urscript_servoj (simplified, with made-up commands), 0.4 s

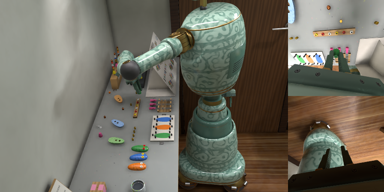R joints 6 36 -79 45 -81 27 -156, 52 -325 470, -23 30 -93, -80 -60 1, 30. L joints 76 85 -89 129 121 -101 91, 276 359 923, -26 -6 -96, 28 -96 -1, 16. Torso joints 340. Base. Camera -776 1351 1866, 59 -58 -56, -75 -66 -11
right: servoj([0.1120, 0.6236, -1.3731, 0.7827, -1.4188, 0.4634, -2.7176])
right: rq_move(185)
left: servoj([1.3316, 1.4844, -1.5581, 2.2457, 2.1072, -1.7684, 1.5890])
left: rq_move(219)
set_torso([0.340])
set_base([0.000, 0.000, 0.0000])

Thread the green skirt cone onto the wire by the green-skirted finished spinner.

right: servoj([0.1108, 0.6185, -1.3683, 0.7727, -1.4133, 0.4672, -2.7302])
left: servoj([1.5260, 1.2243, -1.5874, 2.0841, 2.2820, -1.8505, 1.8948])
left: rq_move(255)
set_torso([0.341])
set_base([0.000, 0.000, 0.0001])
